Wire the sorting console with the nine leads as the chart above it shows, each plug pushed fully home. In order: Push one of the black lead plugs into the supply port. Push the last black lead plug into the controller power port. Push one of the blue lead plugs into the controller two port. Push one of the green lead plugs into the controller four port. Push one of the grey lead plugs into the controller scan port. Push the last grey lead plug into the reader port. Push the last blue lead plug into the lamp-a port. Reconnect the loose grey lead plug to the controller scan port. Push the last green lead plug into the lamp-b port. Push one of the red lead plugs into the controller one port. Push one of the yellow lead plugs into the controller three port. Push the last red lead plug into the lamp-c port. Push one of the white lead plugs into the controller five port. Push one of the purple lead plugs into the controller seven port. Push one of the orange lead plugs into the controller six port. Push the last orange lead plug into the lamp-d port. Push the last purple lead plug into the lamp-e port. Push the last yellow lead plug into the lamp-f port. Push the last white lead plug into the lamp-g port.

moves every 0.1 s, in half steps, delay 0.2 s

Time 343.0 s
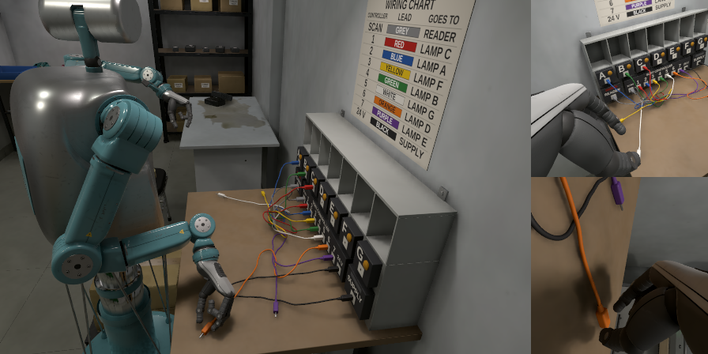C527 R470668386467574442587500451014t515526624i515568625m507543575e401623391 L424601552511586450401508492016t515475624i516432625m506457574e323556580

R500500500
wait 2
Rt501505500i500496500
hold
Ri500496500
Rt500504500i500496500
Rt500504500i500496500
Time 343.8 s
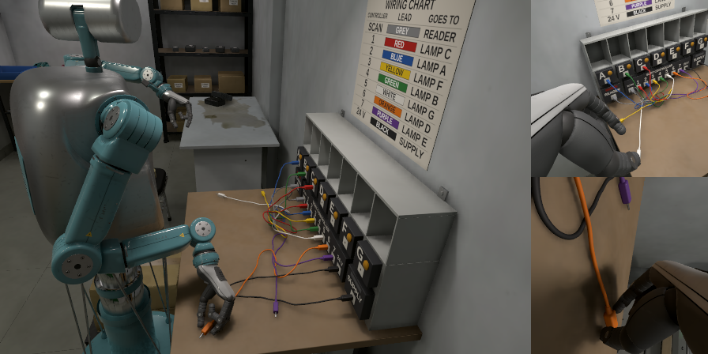C527 R470670386468575442587500451012t515528624i515566625m507543574e401623391 L424601552511586450401508492016t515475624i516432625m506457574e323556580

Rt500504500i500496500
Rt500504500i500496500
Rt500505500i500496500
Rt501500500i500498500
Rt501505498i501495498m500500499
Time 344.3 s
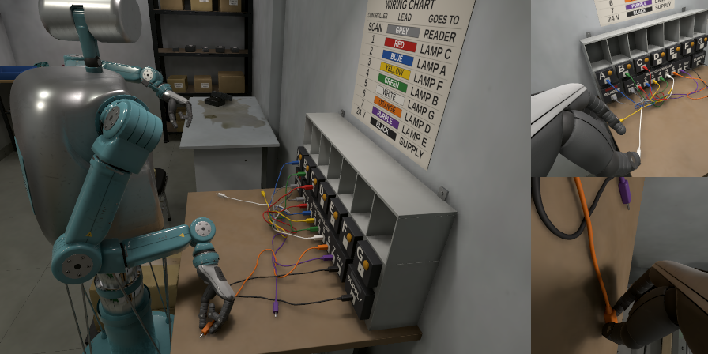C527 R470670386468575442587500451003t515534625i516560626m507543574e401623391 L424601552511586450401508492016t515475624i516432625m506457574e323556580

Rt501509497i501491497m500500497
Rt501507498i501494498
Rt501505499i501496499m500500497
Rm500500497
Rm500500497
Rm500500497
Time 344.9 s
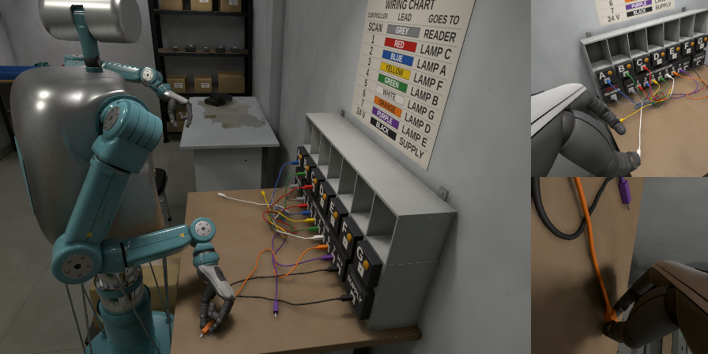C527 R470670386468575442587500451001t515535624i516559625m507543571e401623391 L424601552511586450401508492016t515475624i516432625m506457574e323556580

hold
Rt500505498m500500497
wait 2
R502478499t501506498i501494498m500501498
R507454502500498500500t501507498e508500491
R530440513500492500500i501493498m500501498e530510490
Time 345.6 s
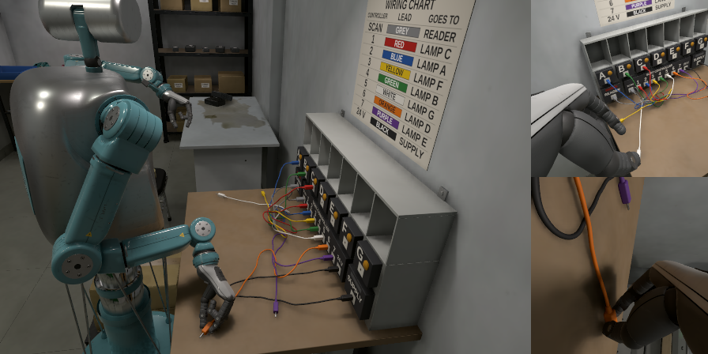C527 R470670386468575442587500451001t515535624i516559625m507544566e401623391 L424601552511586450401508492016t515475624i516432625m506457574e323556580

R556440530500486500500e556522498
R583448542500478500500
R598458547499474503500
R603462550499472503500
R604462552500470500500
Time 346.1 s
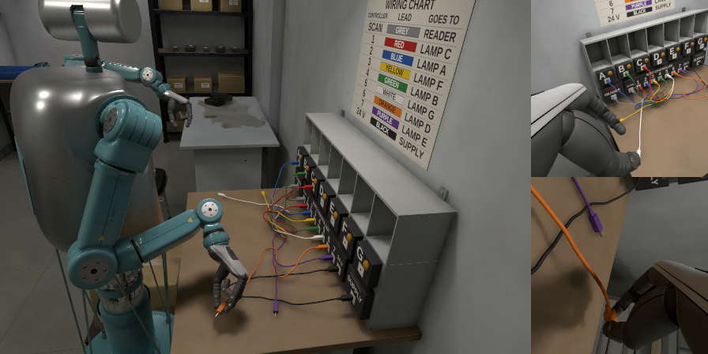C527 R479657390472575440591500458002t515535624i516558625m507545564e411627390 L424601552511586450401508492016t515475624i516432625m506457574e323556580

R601464557502466499500e582516532
R599466562502462499500e573512537
R595466565499458498500t501508498i501493497m500500499
R592466568499454498500t501510498i501491497
R585464573502448499500t501511497i501489496
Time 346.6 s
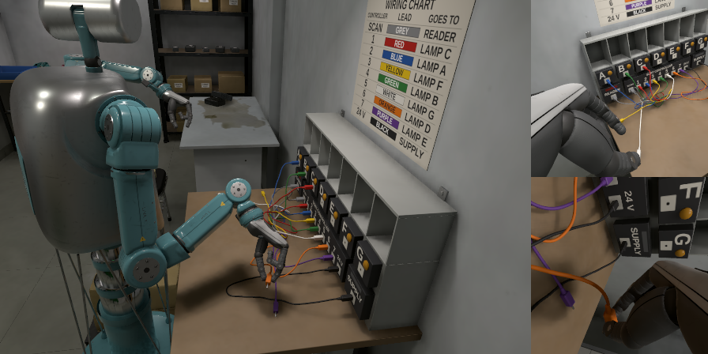C527 R509647406492575434599501488002t515535624i516558625m507545564e435632398 L424601552511586450401508492016t515475624i516432625m506457574e323556580

R576462578502442499500t502513496i502488496
R560462579502438499500t502514495i502486495
R544464576502438499500t503516494i503484494
R528468573502436499500t502515495
R517472570500436500500
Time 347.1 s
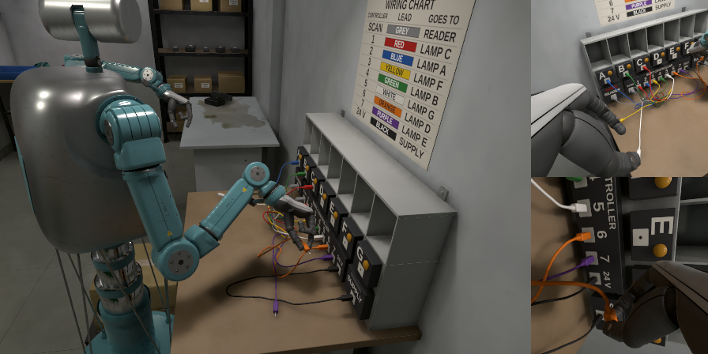C527 R531637426523574437593501535001t515536624i516558625m507545563e452630401 L424601552511586450401508492016t515475624i516432625m506457574e323556580

R506476568502436499500
R499478566502436499500
R490482565502436499500
R485484564503436501500
R481490563501436502500
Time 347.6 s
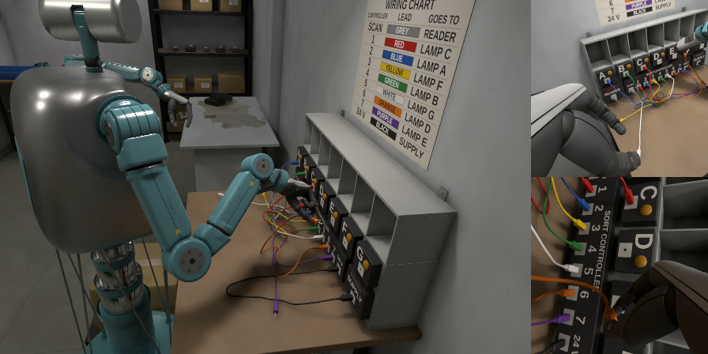C527 R536629445554574460559500580001t515536624i517558625m507545563e459625394 L424601552511586450401508492016t515475624i516432625m506457574e323556580

R478494562501438502500
R478500560503440501500
R483506556503444501500
R502520544501458502500
R521532531501474502500
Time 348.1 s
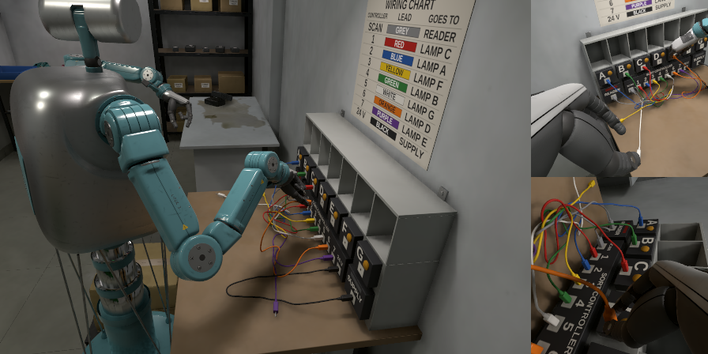C527 R533627461567574491513501599001t515536624i517558625m507545563e467617385 L424601552511586450401508492016t515475624i516432625m506457574e323556580

R527534518501486502500
R524524509
R513514502t503513496i501487495
Rt502508497i500492497
Rt502506498i500494498
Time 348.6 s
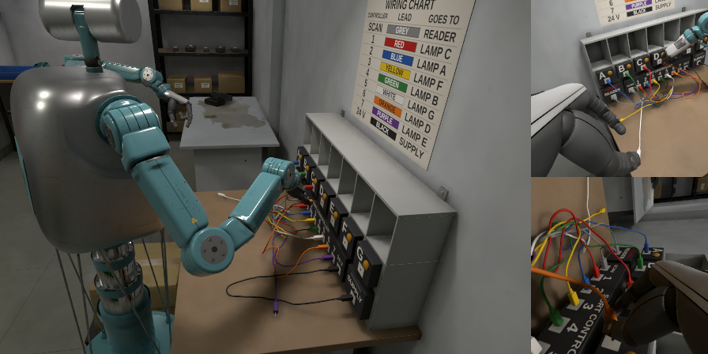C527 R537633471566575509485501599001t515536624i517558625m507545563e473614386 L424601552511586450401508492016t515475624i516432625m506457574e323556580

hold
hold
R509500501501500502500
R515500501501500504500
R517500501
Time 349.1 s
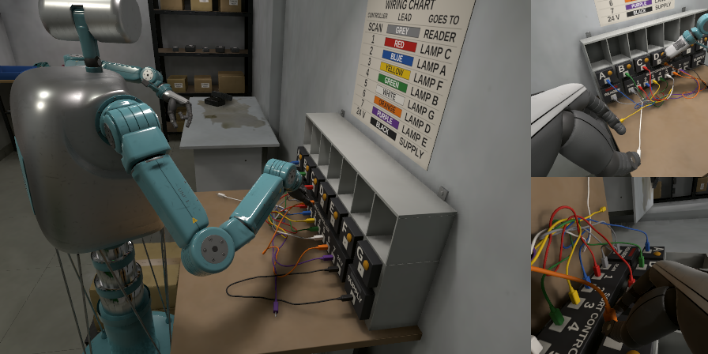C527 R537633471566575510485500599002t516535624i516558625m507545563e473614386 L424601552511586450401508492016t515475624i516432625m506457574e323556580

R513500502499500503500
R511500503
R509500501
hold
hold
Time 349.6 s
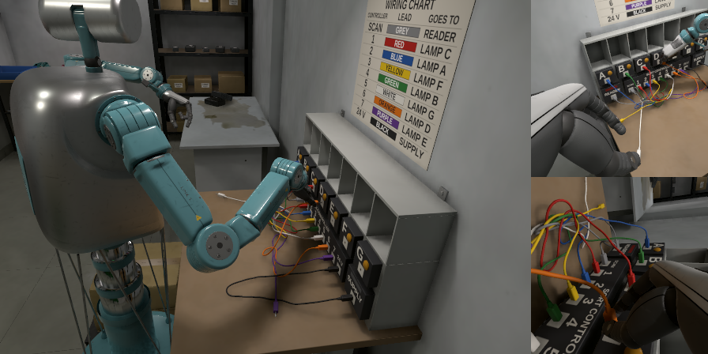C527 R541634471564576510485500599002t516535624i516558625m507545563e475613388 L424601552511586450401508492016t515475624i516432625m506457574e323556580

Rt500509498i501492498
Rt501510497i502490497
Rt501512496i502488496
R504500501t502520492i504480491m500500501
R506500500t503526489i505474488
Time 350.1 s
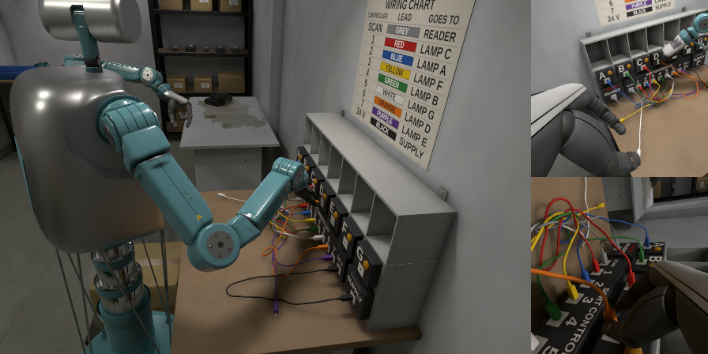C527 R541633471564576510485500599001t516535624i516558625m507545563e475613388 L424601552511586450401508492016t515475624i516432625m506457574e323556580

R511500501t503529486i504471484
R513500500t504532484i504468482m500500499
R519500500
R523500499
R527498497t503532484
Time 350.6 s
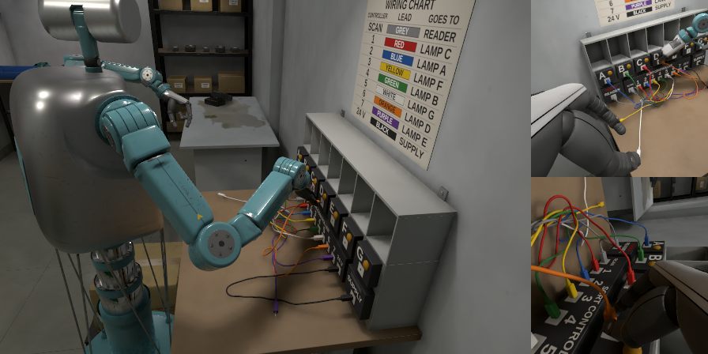C527 R542633471564576510485500599000t516537624i517558625m507545564e476612388 L424601552511586450401508492016t515475624i516432625m506457574e323556580

R527500497
R527500497
hold
R518500496
hold
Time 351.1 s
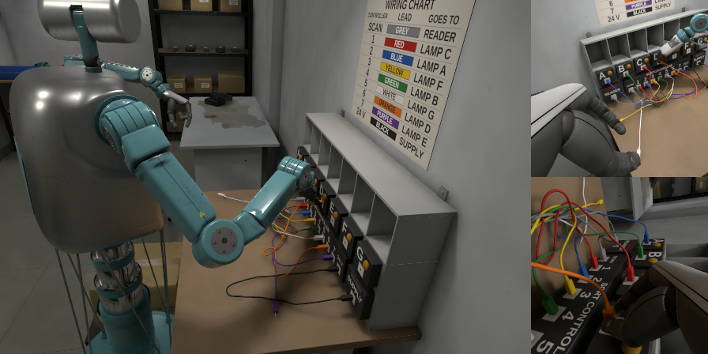C527 R545633472563577510484500599000t518537624i516557625m507545563e478612389 L423601552511586450401508492016t515475624i516432625m506457574e323556580

hold
R508500499t500517493i503483493
R502500499t500499500i500499500
R500500500i500501500
R499498498t500499500i500501500
R484484497t500499500i500502500
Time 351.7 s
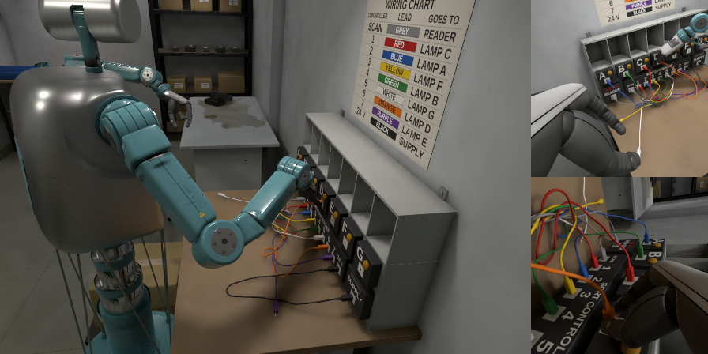C527 R544633472564576510485500599002t518535624i516559625m507545563e478612389 L424601552511586450401508492016t515475624i516432625m506457574e323556580

R468470494500502500500t500498500i500502500
R458464476500514500500t498492500i499507500m500499504e477508480
R460468456500532500500i499506500
R476486441502548499500t497495500m499499508
R492504431501558497500
